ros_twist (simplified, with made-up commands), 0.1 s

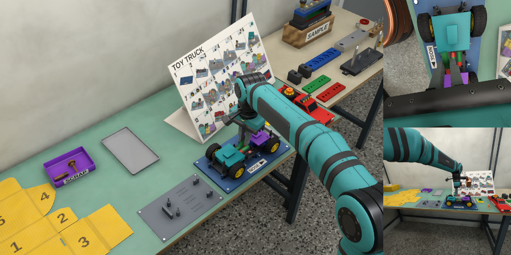R 673 -96 116, 0 1 -100, 95 33 0, 13. Camera -89 504 1098, 64 -33 -70, -47 -88 -1

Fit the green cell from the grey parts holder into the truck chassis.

twist: {linear: {x: 0.007, y: -0.044, z: -0.098}, angular: {x: -0.01, y: 0.03, z: -0.25}}
gripper: {position: 0.008}
